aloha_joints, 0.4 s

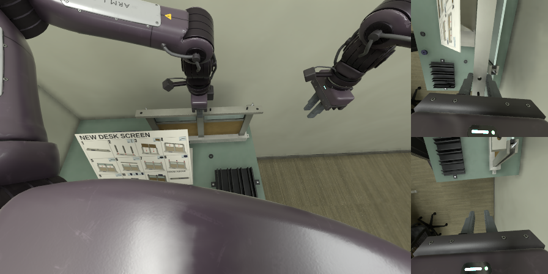R joints 123 46 -125 98 -76 21 34, 506 -269 356, 0 0 -100, 97 24 0, 22. L joints 114 27 -116 107 -70 11 92, 470 101 314, 8 3 -100, 97 23 9, 30. Torso joints 940. Base. Camera 121 11 773, 47 9 -88, 19 -98 0
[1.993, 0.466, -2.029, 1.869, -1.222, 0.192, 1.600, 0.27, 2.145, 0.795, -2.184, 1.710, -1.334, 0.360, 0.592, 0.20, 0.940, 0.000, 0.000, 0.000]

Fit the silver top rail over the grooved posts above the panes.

[1.993, 0.465, -2.034, 1.840, -1.223, 0.200, 1.574, 0.00, 2.145, 0.795, -2.184, 1.710, -1.334, 0.360, 0.592, 0.20, 0.940, 0.000, 0.000, 0.000]
